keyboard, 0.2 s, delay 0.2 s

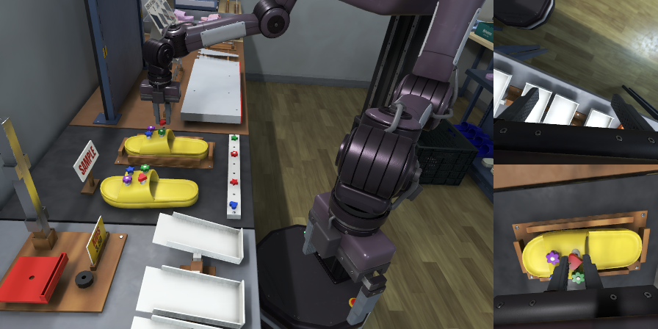R -217 537 944, 0 100 0, 100 0 2, 20. L 156 413 304, 0 100 0, 37 0 -93, 110. Base. Camera 650, 5 59 81, 100 -8 0

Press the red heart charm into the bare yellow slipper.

R> f6 x20
